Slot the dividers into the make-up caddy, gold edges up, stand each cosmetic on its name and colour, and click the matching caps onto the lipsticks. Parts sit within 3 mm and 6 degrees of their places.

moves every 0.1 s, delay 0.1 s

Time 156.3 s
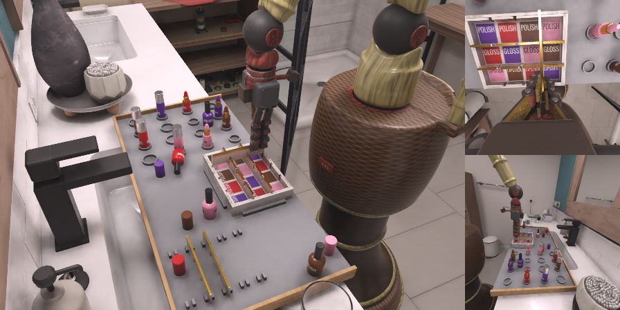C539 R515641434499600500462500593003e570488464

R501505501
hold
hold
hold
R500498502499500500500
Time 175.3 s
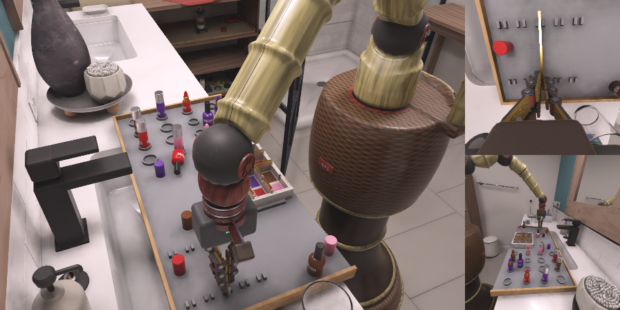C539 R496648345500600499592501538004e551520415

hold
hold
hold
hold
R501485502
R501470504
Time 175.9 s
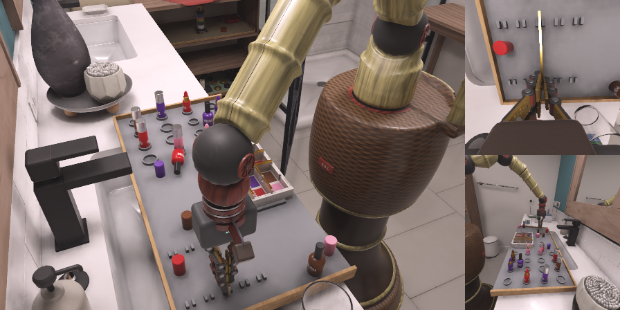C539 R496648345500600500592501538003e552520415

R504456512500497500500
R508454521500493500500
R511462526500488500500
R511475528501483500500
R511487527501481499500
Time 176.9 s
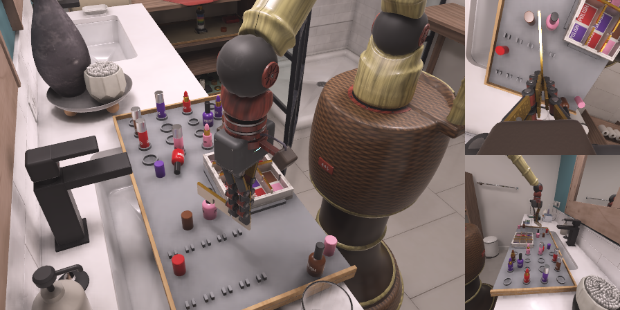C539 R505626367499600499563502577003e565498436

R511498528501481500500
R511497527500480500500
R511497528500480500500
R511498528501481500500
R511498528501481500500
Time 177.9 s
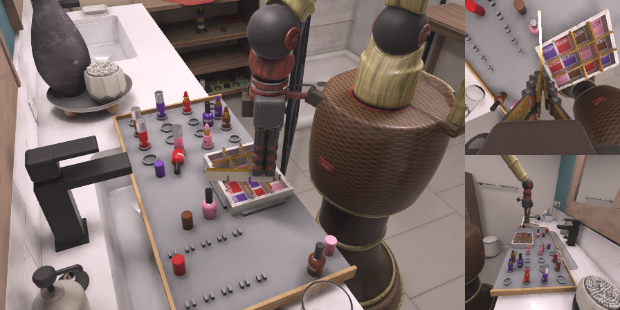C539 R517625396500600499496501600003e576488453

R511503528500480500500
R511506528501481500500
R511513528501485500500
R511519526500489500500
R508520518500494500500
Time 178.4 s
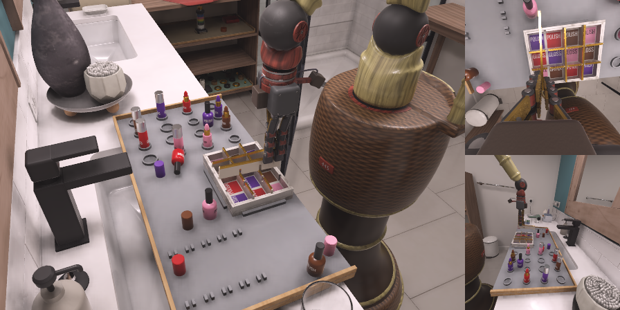C539 R522630410499600499465500594003e579487459

R503515509
R500508503
hold
R501498501
hold
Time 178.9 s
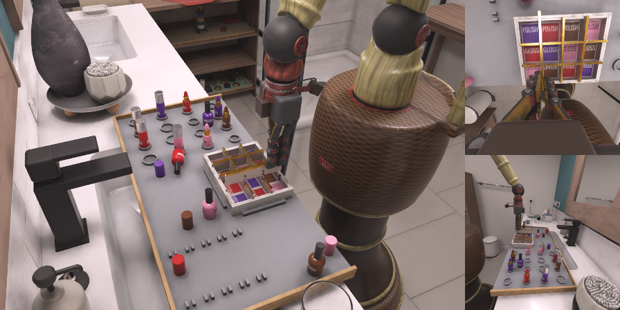C539 R523636413499600500462500592003e577488458

hold
R500503501
R501507501
R501509502
R501508502
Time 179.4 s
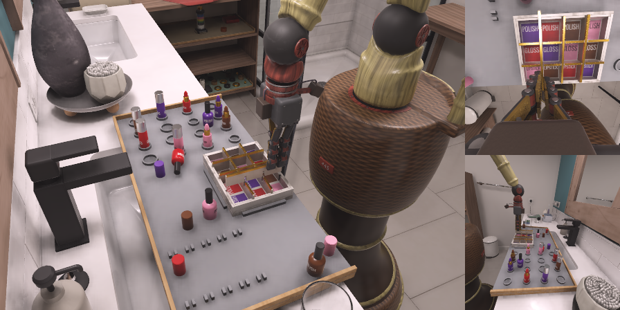C539 R524638413499600499462500593003e575489457

R501508502
R500508501
hold
hold
hold
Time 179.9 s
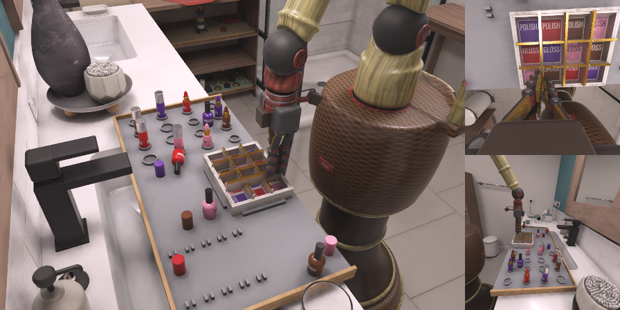C539 R523643413499600500462500593003e573491455

hold
R501502501
R500506501
R500507501
R500504502
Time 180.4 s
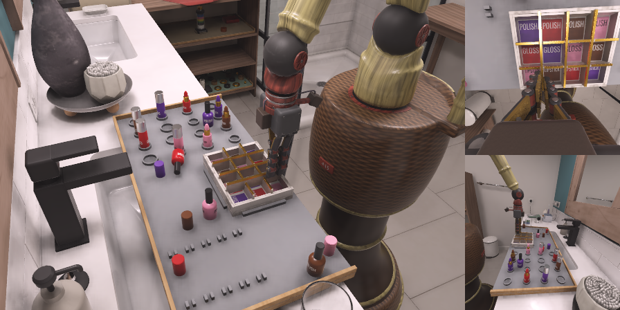C539 R524644413499600500462500593003e572492454

R501501502
hold
hold
hold
R500499501500500500510
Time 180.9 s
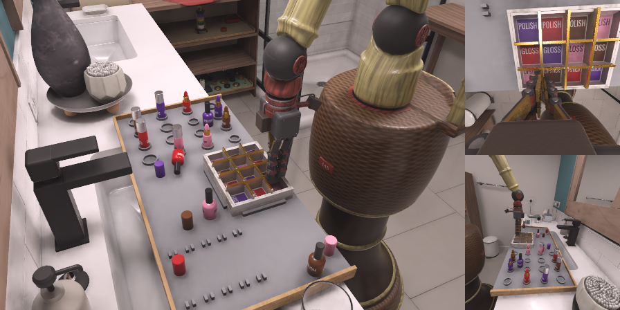C539 R524645413499600499462500593003e572492454

R500499501500500500504
hold
hold
hold
hold
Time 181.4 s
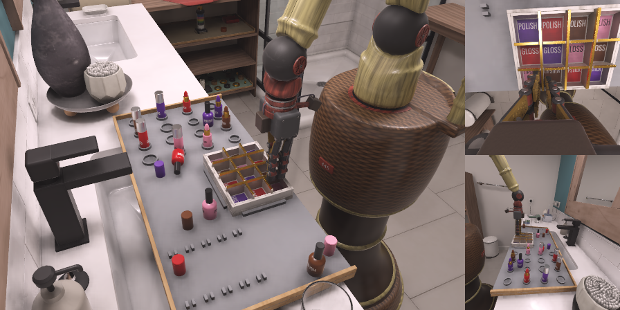C539 R524646413499600500462500593013e572492454

hold
hold
hold
hold
hold
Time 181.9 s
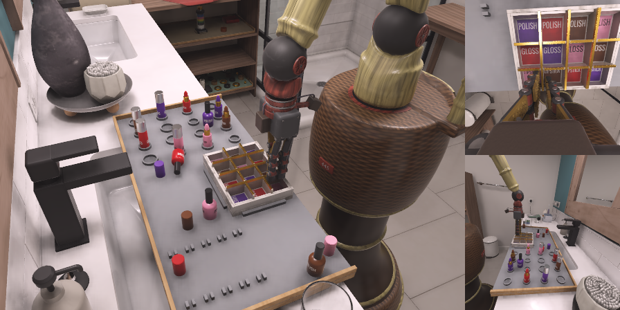C539 R524646413499600500462500593010e572492454

hold
R500486502
R498474502500501500500
R493466502501506501500
R489469504503512501504
R484480504504516502500
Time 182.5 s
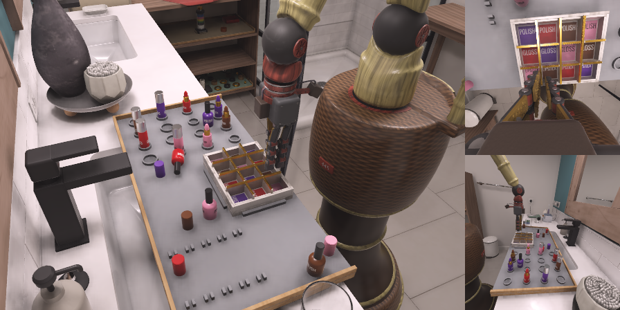C539 R521634414498600501470498595010e577488458

R482494504504518502509
R482501504504519503500
R482501504504518503511
R484500505504518504500
R484500505503518504500
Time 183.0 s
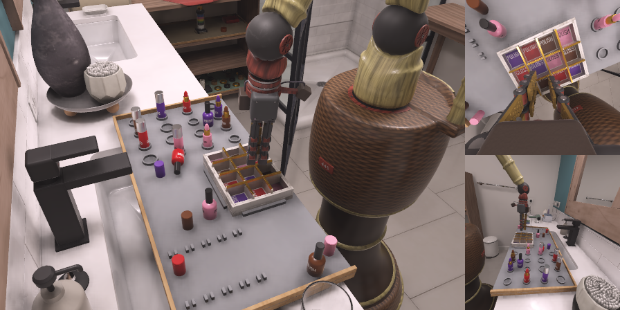C539 R512633415496599510503490599024e572490455

R483500504503518505500
R483501505503517505500
R483501504503517505500
R483500504503518505500
R483500504503518505500
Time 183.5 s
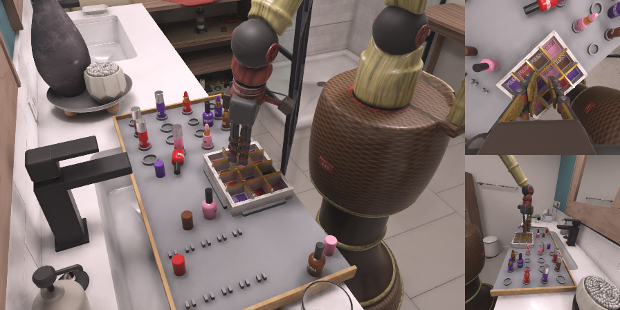C539 R502634417492598517536487592024e567493452

R484500505503517506500
R484501505502517506500
R484501504502517506500
R483501505503517506500
R483501504503517507500
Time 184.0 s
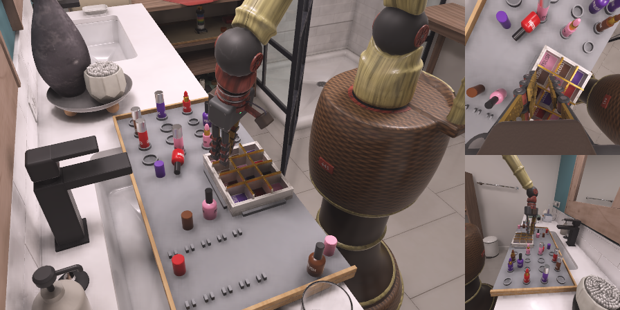C539 R493635418489596525564488576024e561497448

R483500504502517508500
R484500504502517508500
R484500505501517508500
R484501505501517508500
R482500505502516508500
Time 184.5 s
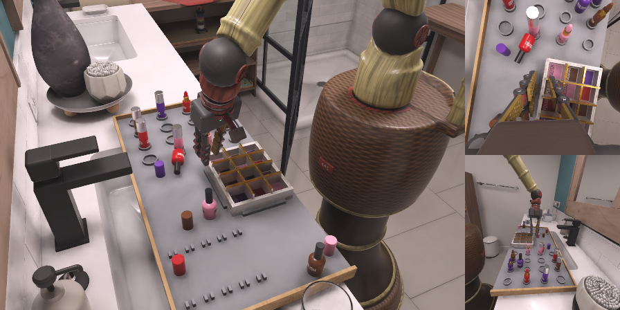C539 R484636420485594532586496551024e557501445

R483500504502516508500
R483501504501516509500
R483500504501516509500
R483500505501516509500
R482501504501515509500
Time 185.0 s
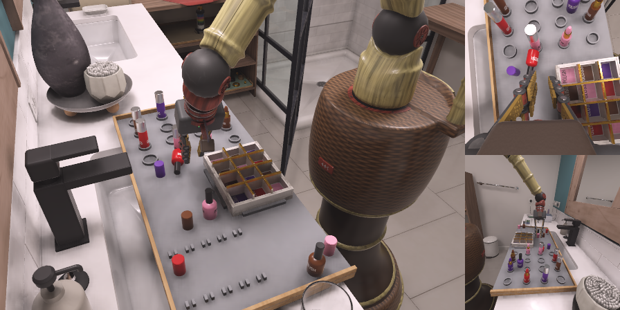C539 R475637422483590540597508524024e551506442

R481502505501513508500
R481504505501511507500
R485506504500507505500
R491509503
hold
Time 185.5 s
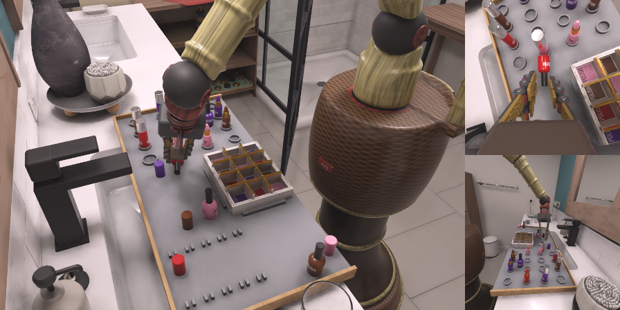C539 R466641423481588544598518507024e545512440

R499501502
hold
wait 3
R500499501
hold
hold
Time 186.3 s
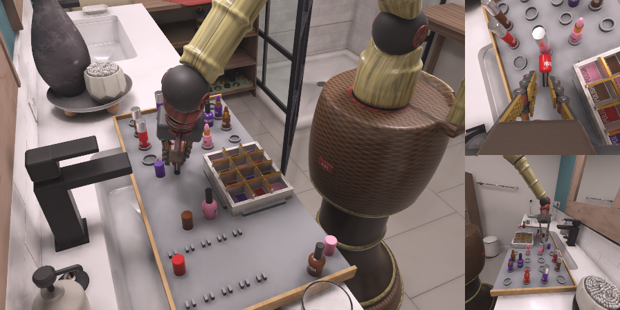C539 R466642423481588543598518508024e545512439

hold
R500506502500501500500
R500514502500502500500
R501519502
R501518501
R501513501
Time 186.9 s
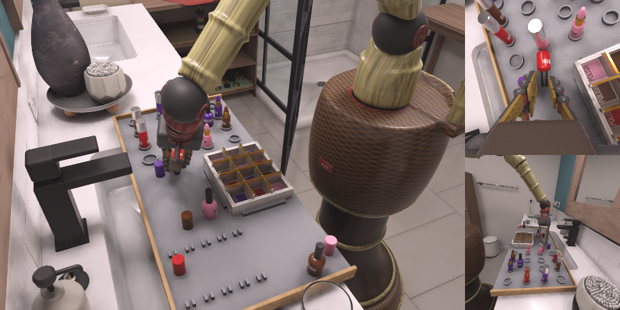C539 R466649423482588544598518506024e542517437

R501508502
R501503502
hold
Re494502495
R500498501500500500485
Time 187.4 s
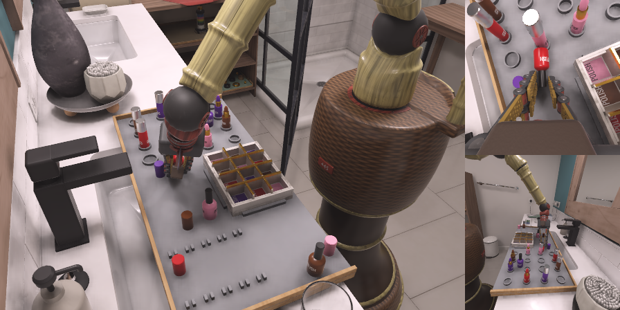C539 R466652423481588544598518506024e541518437

hold
hold
hold
hold
hold
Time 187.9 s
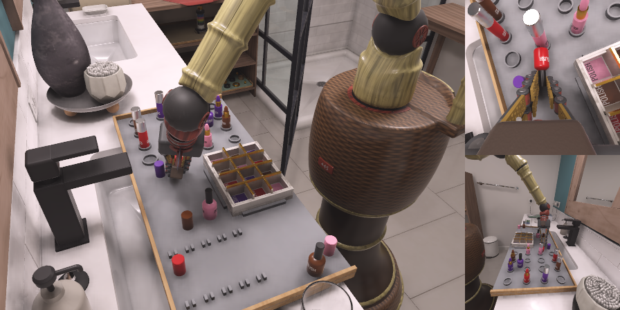C539 R466651423481588544598518506015e541518437

hold
hold
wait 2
R501486501
R502473501499500500500
R506464499495500500500
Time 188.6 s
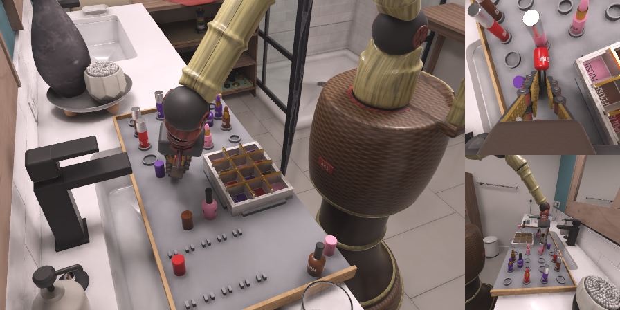C539 R466648423481588544598518506015e543514438

R512465499490500498500
R512473498486499497500
R511483498483499496500
R510489498481499496500
R510490497481498497500
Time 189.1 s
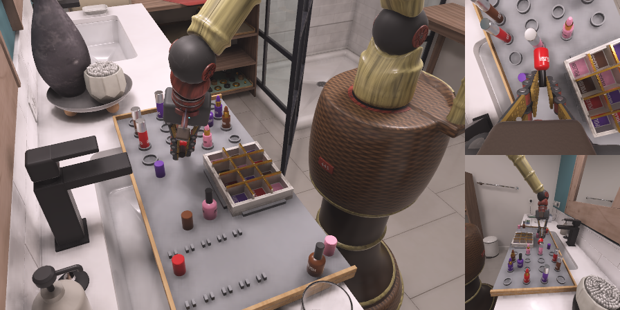C539 R471635422484596523599515504015e552502450

R511490497481498497500
R512490497481499496500
R511490497480499496500
R511492497480499497500
R512492497481499497500
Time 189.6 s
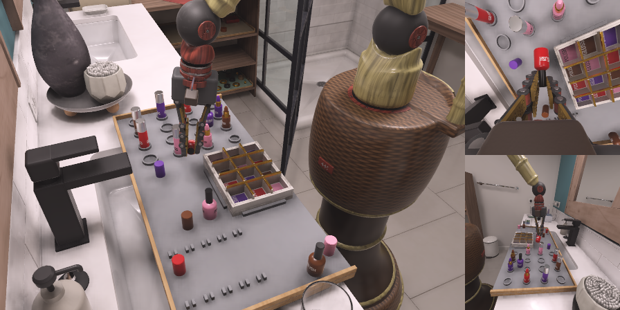C539 R477631420489599489599511502015e559495462

R513492497481498497500
R513492496481498497500
R513493496481499497500
R514493496480499497500
R514493497480498497500
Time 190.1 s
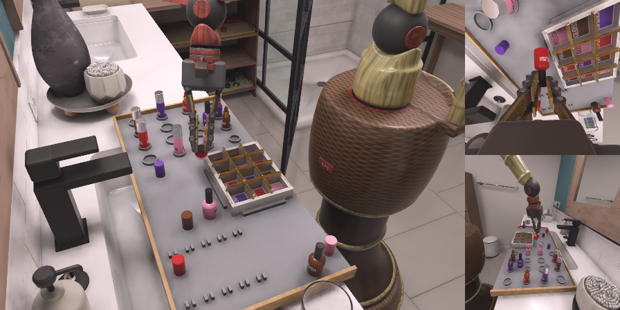C539 R483627417494590457600507501015e562495470

R513493497480498497500
R513493496481498497500
R513494496481499497500
R514494496481499497500
R515494496480499498500
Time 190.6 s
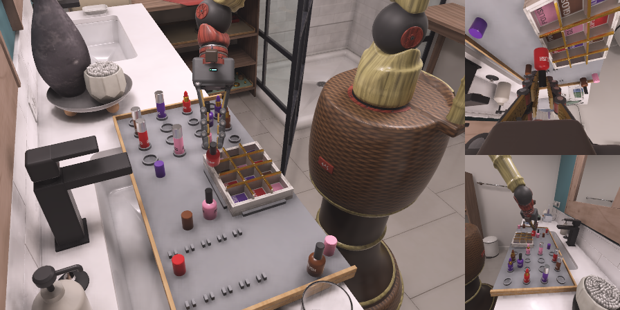C539 R490625415500570428600503503015e559499476

R515495496481498498500
R516497497483499498500
R516501496486499498500
R514506497492499499500
R509509498
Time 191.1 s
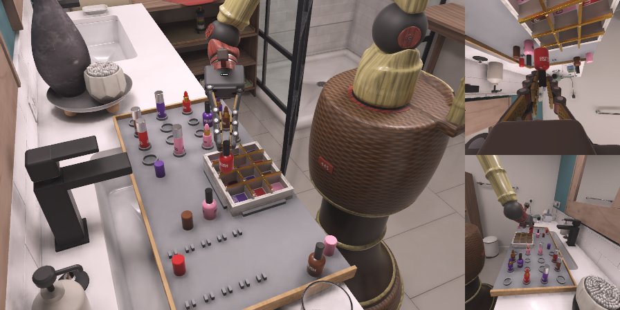C539 R497624413503546411600501504015e553506479

R505506499
R503502500500500500500
hold
hold
hold
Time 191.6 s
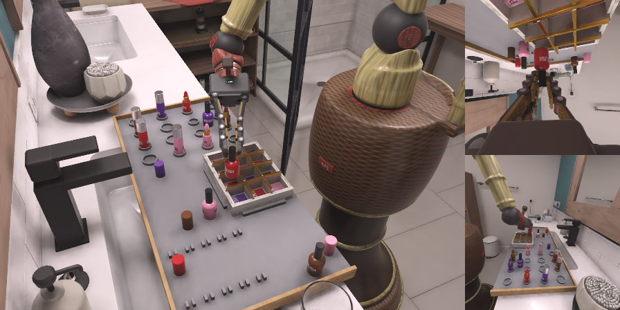C539 R499627413504545411600501505015e552507479

hold
hold
R501498499
hold
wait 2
R501508502
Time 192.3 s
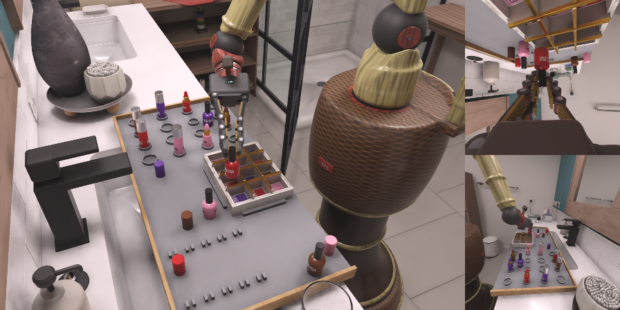C539 R499627413504545411600501505015e552507478

R501517503
R501521502
R500519501
R501515501
R501510501
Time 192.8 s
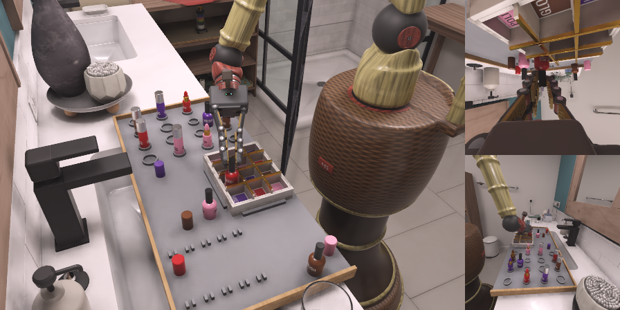C539 R499637413504545411600501505015e546514478

R502504500
R502500500
hold
hold
R502500500500500500515
hold
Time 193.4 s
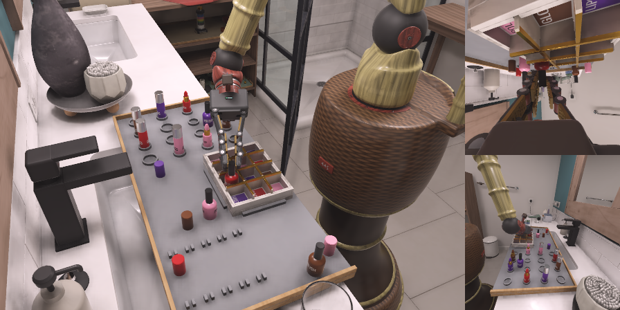C539 R499638413503544410600501504015e545514479

hold
hold
hold
hold
hold
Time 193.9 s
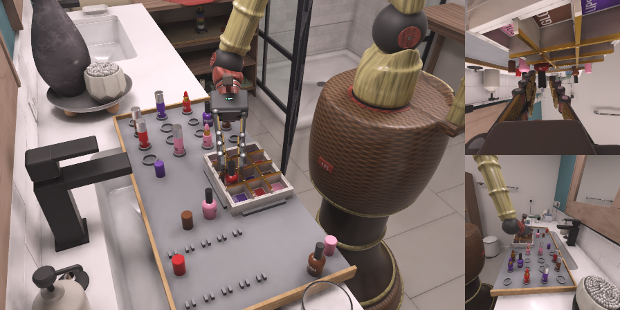C539 R499638413503545411600501504030e545515478

hold
hold
hold
R498494509503500500500
R494489517507500500506
R492488521512499501500
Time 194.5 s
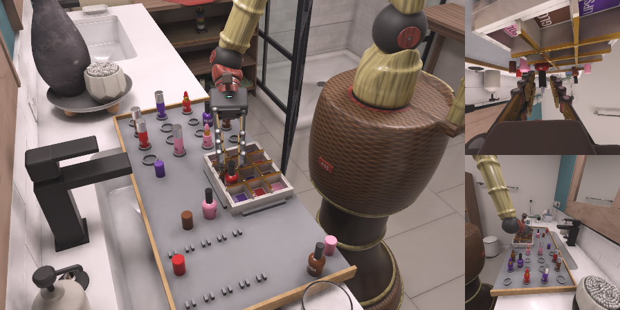C539 R497636417503549413600501504030e547512480

R493492520516499502510
R493494519518499502500
R493495519519499502500
R492495519519499502500
R492496520519498502500
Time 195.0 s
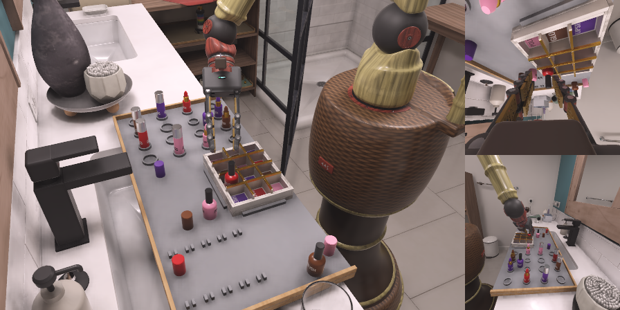C539 R493634427503573432600502506040e556501479

R493496520519498502500
R493495520520499502500
R493495520520499502500
R493495520519498502500
R493496520519498502500
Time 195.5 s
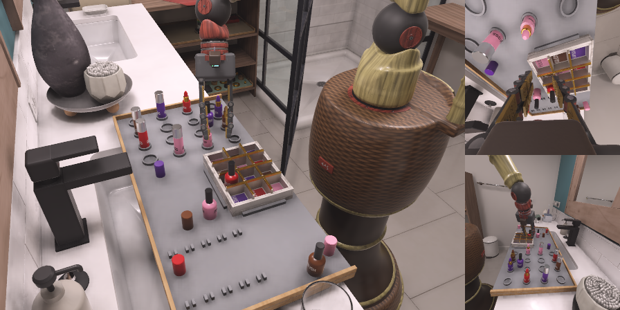C539 R489632438501592460600503509040e561494476

R492496520519498501500
R492496520519499501500
R493497520519499501500
R493497520517498501500
R493498519514498501500
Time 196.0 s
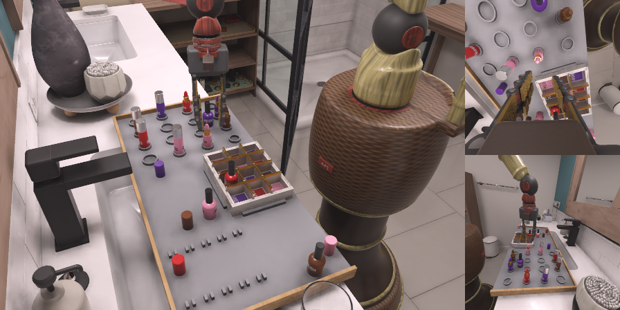C539 R485631448500600491599501512040e561492472

R494501516509499501500
R496504513505500501500
R499503508
hold
hold
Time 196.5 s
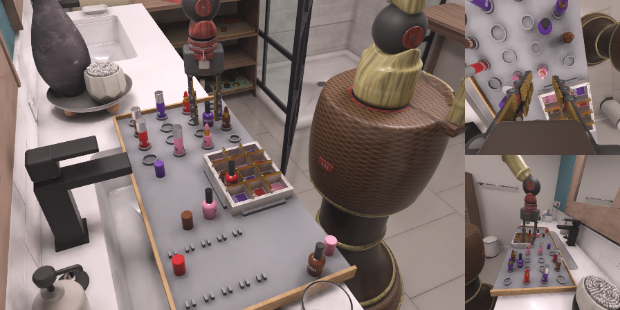C539 R483632454499600499599501513040e560493472

R501498500
R501500500
R501509500
R501518500
R501523501
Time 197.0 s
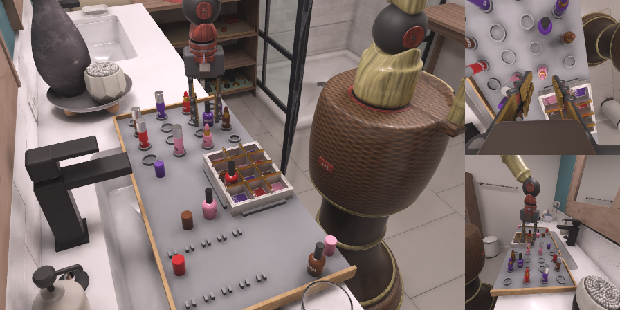C539 R483636453499600500599501513040e557495471

R500523501
R501518501
R502512500
R501505500
hold
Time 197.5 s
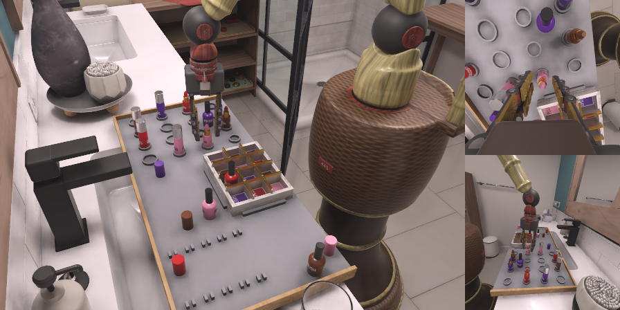C539 R483645453499600500599501513040e552499470

hold
R501498500500500500477
hold
hold
hold
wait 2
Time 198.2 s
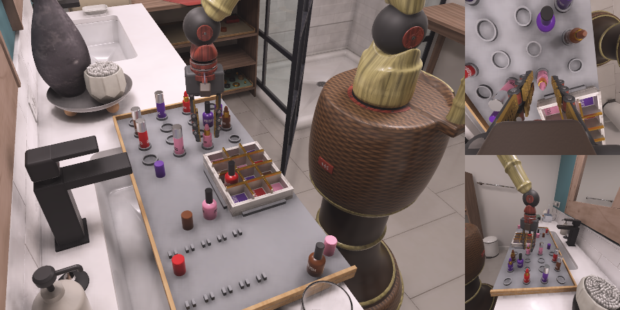C539 R482645453499600500599501513030e552499470

hold
hold
hold
hold
R502486500
R504473498
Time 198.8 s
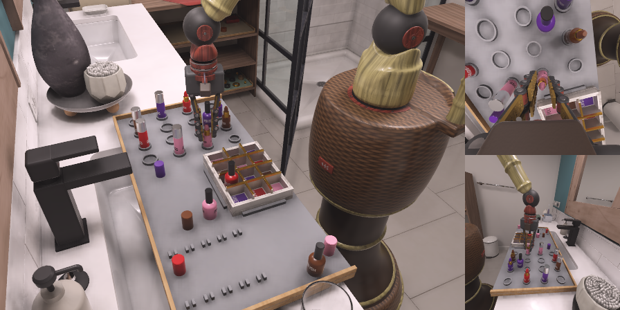C539 R483645453499600500599501513022e553498470

R511463489500499500500
R522464478500497499500
R530471468500495500500
R534481463500494500500
R537490461500493499500
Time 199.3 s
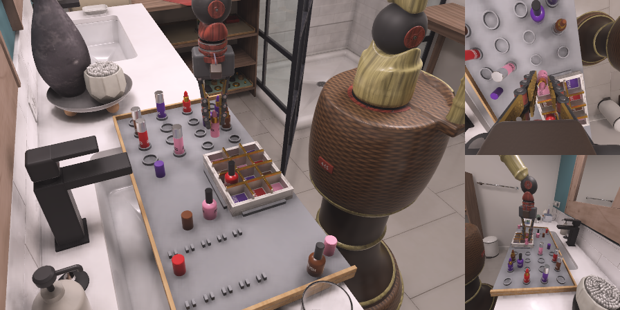C539 R492629443498600500598502518022e569490468

R537495460499492499500
R537498460499492499500
R538498461499492499500
R538499461499492499500
R536501463499493499500
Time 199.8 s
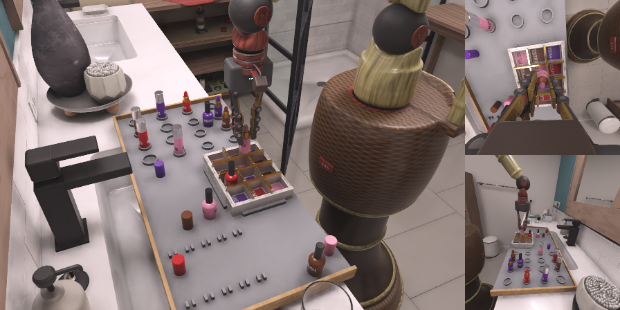C539 R511627422499600500595501531022e579488464

R531505467499495499500
R525507474499496499500
R517509483
R510510492
R504507498
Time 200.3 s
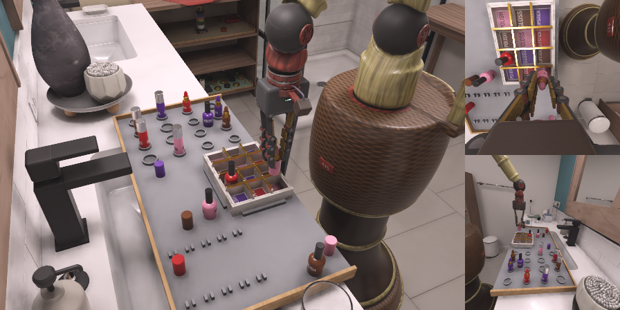C539 R524631407499600500592501538022e580489458

hold
hold
hold
hold
hold
hold
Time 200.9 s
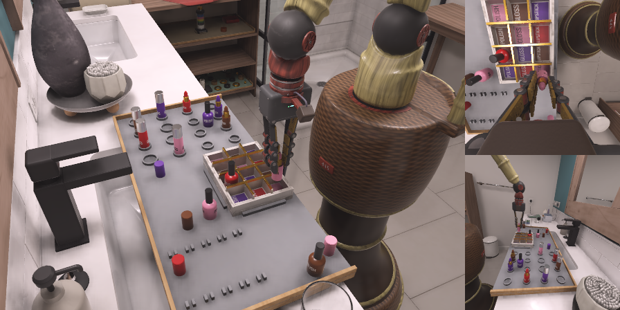C539 R525632407500600500592501538022e580489458

R500498502
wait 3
R501508501500500501500
R501516501
R501520501
R500517501500500501500
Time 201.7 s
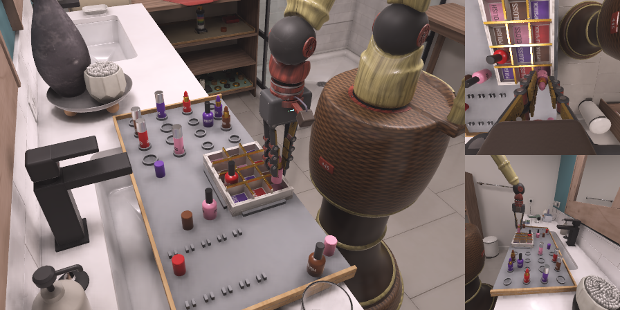C539 R525637407499600500592501538022e577491455

R501513502
R501508502
R501503502
hold
hold
